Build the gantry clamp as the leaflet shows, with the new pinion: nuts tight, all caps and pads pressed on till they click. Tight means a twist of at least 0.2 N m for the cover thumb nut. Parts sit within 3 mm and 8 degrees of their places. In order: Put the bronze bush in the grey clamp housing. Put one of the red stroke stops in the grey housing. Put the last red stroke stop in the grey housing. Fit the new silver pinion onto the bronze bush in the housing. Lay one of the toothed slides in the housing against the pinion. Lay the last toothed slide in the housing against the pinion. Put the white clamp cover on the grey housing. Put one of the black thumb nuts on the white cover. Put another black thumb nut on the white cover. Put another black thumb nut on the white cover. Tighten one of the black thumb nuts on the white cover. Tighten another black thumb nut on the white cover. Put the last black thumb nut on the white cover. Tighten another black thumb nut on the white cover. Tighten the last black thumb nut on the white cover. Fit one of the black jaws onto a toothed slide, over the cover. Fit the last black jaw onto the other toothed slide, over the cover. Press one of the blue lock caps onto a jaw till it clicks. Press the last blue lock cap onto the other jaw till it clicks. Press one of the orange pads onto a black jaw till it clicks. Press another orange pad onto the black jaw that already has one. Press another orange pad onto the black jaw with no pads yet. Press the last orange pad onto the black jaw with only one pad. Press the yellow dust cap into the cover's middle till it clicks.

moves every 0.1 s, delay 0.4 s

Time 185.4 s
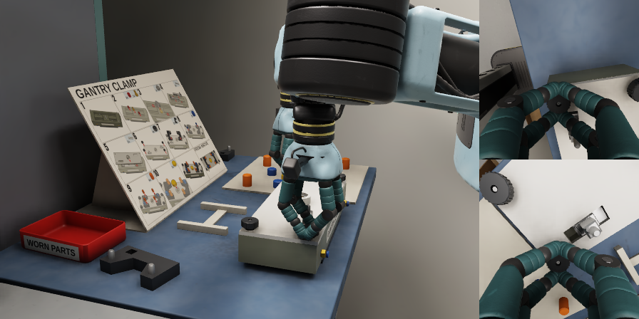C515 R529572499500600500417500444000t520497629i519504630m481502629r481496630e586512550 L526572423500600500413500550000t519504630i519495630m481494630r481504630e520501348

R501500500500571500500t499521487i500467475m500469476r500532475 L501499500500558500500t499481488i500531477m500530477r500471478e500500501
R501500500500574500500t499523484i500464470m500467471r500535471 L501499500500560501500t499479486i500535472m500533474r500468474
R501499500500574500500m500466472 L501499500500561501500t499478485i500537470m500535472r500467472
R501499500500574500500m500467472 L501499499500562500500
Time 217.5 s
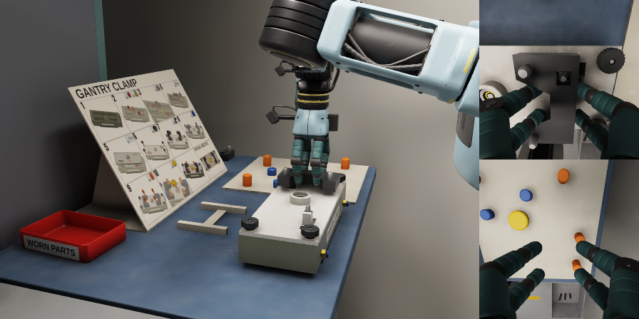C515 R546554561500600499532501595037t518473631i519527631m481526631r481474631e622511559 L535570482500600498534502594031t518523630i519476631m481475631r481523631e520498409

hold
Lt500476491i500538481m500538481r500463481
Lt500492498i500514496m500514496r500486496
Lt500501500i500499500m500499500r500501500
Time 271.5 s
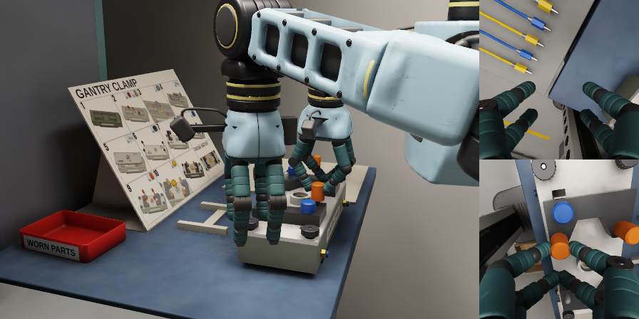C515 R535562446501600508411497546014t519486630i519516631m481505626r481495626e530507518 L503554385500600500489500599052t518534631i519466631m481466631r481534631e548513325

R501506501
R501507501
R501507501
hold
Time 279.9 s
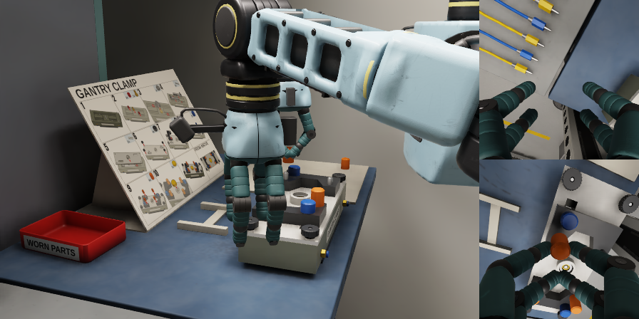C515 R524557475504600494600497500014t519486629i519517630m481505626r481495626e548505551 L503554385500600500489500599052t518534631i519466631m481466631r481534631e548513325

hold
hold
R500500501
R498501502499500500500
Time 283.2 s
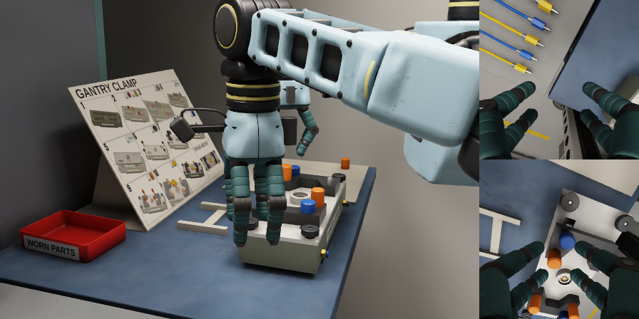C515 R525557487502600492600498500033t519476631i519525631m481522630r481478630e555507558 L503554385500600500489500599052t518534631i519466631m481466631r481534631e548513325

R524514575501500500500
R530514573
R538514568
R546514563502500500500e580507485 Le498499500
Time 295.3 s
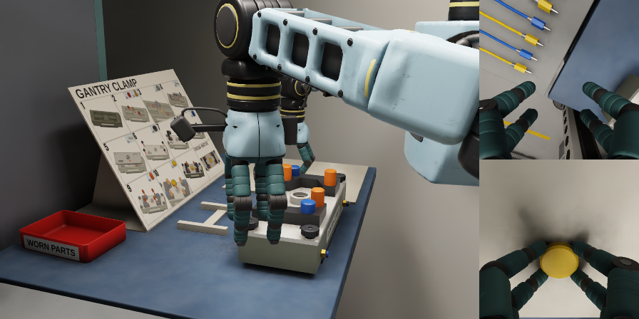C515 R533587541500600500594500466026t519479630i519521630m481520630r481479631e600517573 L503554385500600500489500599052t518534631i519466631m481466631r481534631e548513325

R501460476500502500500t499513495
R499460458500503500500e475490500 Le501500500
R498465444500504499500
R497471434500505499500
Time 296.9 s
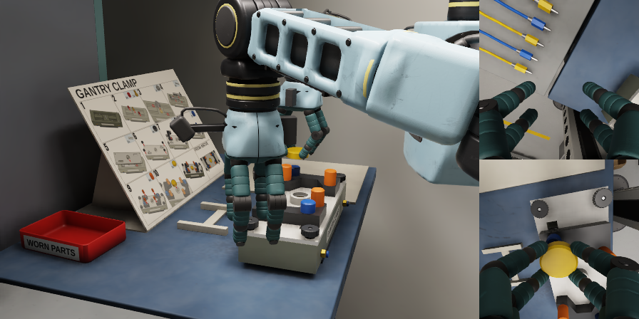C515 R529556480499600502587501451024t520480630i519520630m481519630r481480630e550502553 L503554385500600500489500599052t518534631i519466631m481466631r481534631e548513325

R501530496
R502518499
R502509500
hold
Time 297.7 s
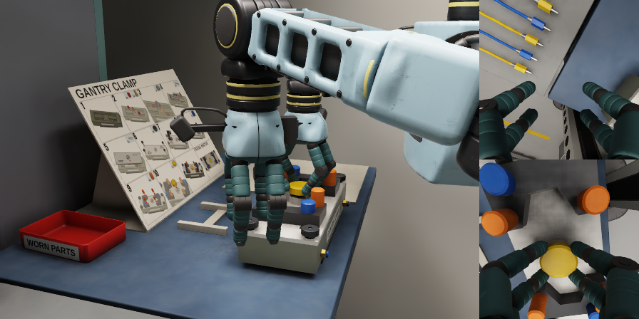C515 R528568461500600500585500447024t520480630i519520630m481519630r481480630e537506536 L503554385500600500489500599052t518534631i519466631m481466631r481534631e548513325

hold
hold
hold
R501500501
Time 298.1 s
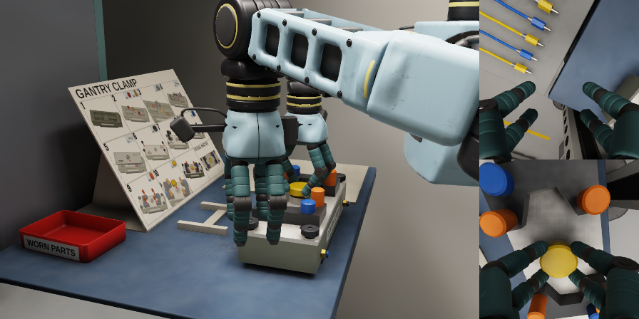C515 R528568461500600500584500446024t520480630i519520630m481519630r481480630e537506536 L503554385500600500489500599052t518534631i519466631m481466631r481534631e548513325

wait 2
R501500501
R501501501
R501502501500499500500
R501504501
R501505501
R501506501
R501506501
R502507500
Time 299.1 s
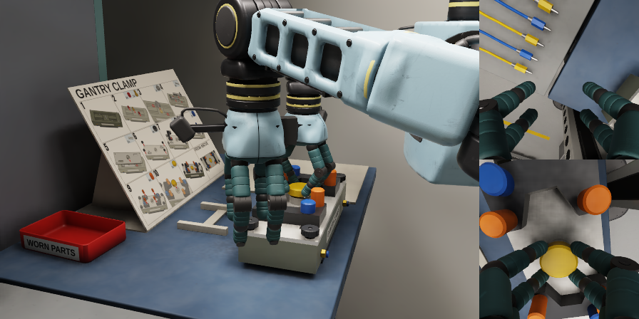C515 R528568461500600500584500446024t520480630i519520630m481519630r481480630e537506536 L503554385500600500489500599052t518534631i519466631m481466631r481534631e548513325

R502507500
R501507501
R501508501
hold
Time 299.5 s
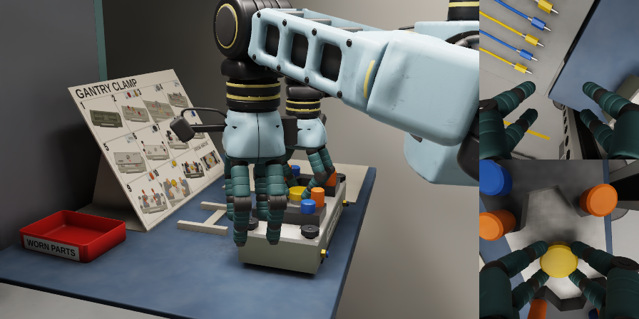C515 R528570461500600500585500447024t520480630i519520630m481519630r481480630e537507536 L503554385500600500489500599052t518534631i519466631m481466631r481534631e548513325

hold
hold
R501503501t499507498i500488496m500489496r500512496
R501501501t500499500i500499500m500499500r500499500
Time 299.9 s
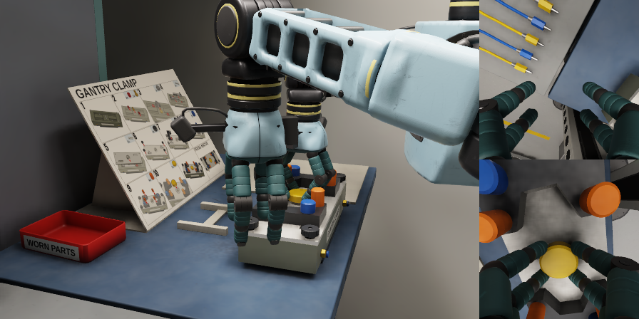C515 R528571461500600500585500447024t520480629i519520630m481519630r481480630e537507536 L503554385500600500489500599052t518534631i519466631m481466631r481534631e548513325

R501500501t500498500i500502500m500502500r500498500
R501499501t500496500i500504500m500504500r500496500
R501493501t500494500i500505500m500507500r500494500
R501484501t499492501i500506500m500508500r500492500
R502470503t499495502i500506501m500507501r500495501
R502458508t499493502i500507501m500508501r500493501
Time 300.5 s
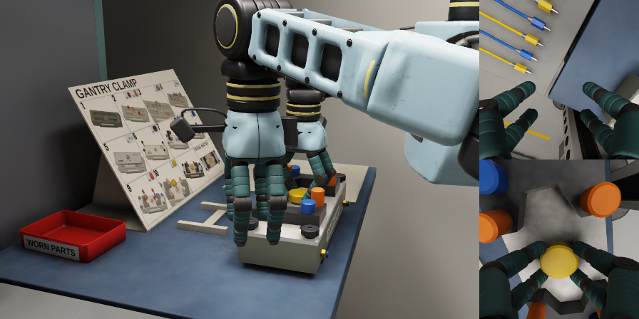C515 R528571461500600500585500447028t520479629i519522630m481521630r481478630e537507536 L503554385500600500489500599052t518534631i519466631m481466631r481534631e548513325

R503455521t500486501i500515501m500515501r500485501
R504458536t500487500
R505470553
R506481564
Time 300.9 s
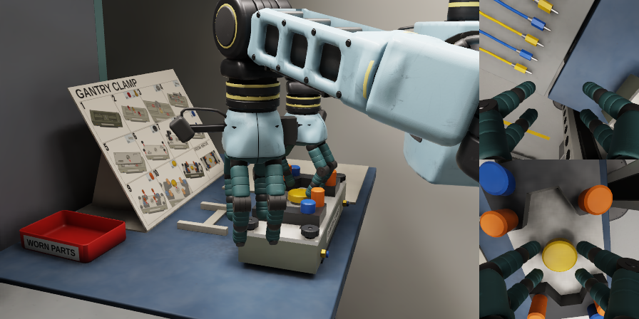C515 R528566461500600500585500447041t519471630i519528630m481528630r481472631e537505536 L503554385500600500489500599052t518534631i519466631m481466631r481534631e548513325

R507490571
R507493572
R508494570
R507495565
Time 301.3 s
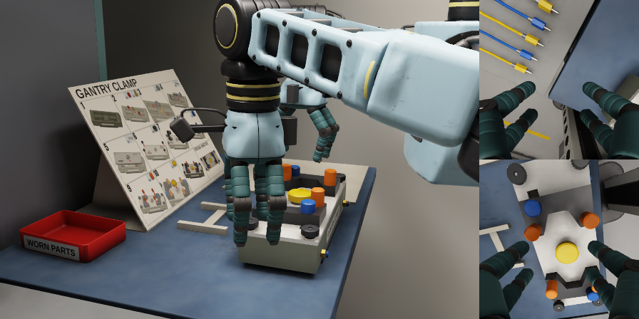C515 R528552471499600500585500447067t519458631i519541631m481541631r481459632e545500546 L503554385500600500489500599052t518534631i519466631m481466631r481534631e548513325

R506496551
R505498536e532504513
R503499520e517501506
Re507498502
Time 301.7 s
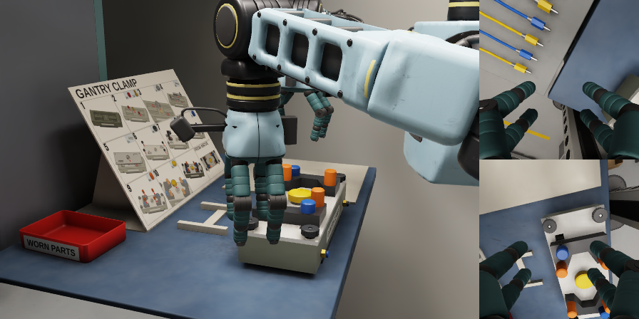C515 R530549495499600499585500447070t519457631i519543631m481543631r481457632e564504564 L503554385500600500489500599052t518534631i519466631m481466631r481534631e548513325

hold
hold
hold
hold
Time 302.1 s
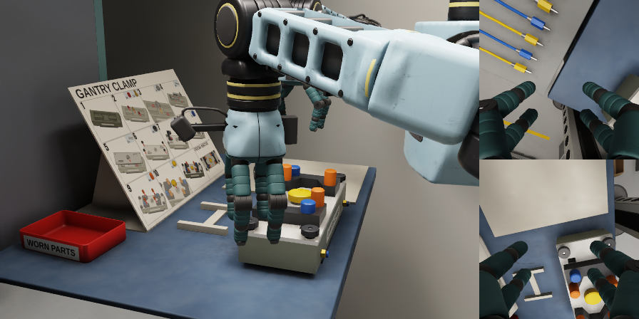C515 R532548509500600499585500447070t519457631i519543631m481543631r481457632e577506570 L503554385500600500489500599052t518534631i519466631m481466631r481534631e548513325

hold
hold
hold
hold
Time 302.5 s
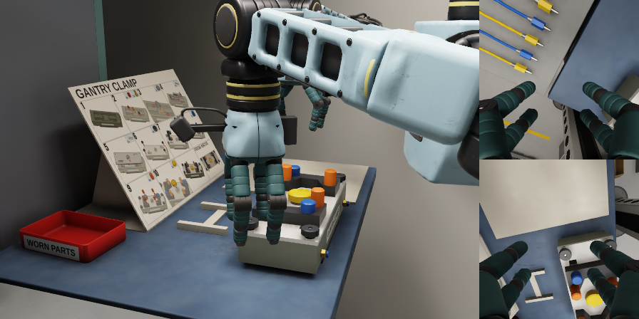C515 R532548510500600500585500447070t519457631i519543631m481543631r481457632e578506570 L503554385500600500489500599052t518534631i519466631m481466631r481534631e548513325

hold
hold
hold
hold
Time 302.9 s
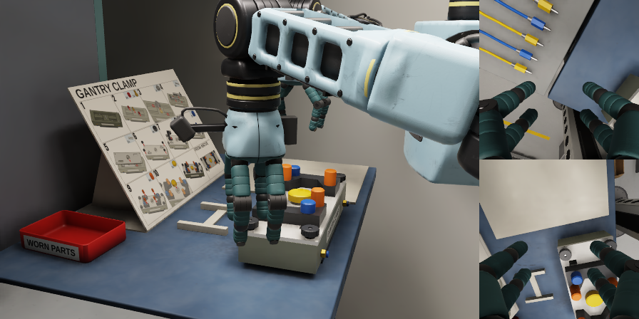C515 R532548510500600500585500447070t519457631i519543631m481543631r481457632e578506570 L503554385500600500489500599052t518534631i519466631m481466631r481534631e548513325

hold
hold
hold
hold
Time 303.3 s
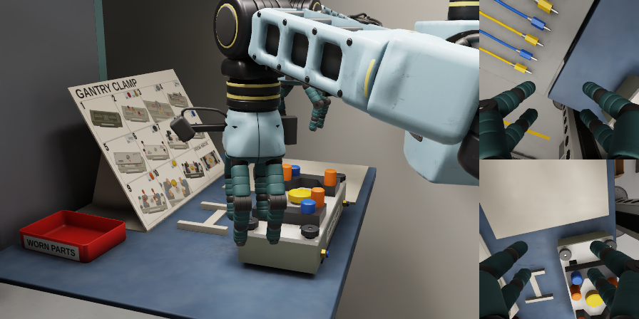C515 R532548510500600500585500447070t519457631i519543631m481543631r481457632e578506570 L503554385500600500489500599052t518534631i519466631m481466631r481534631e548513325

done
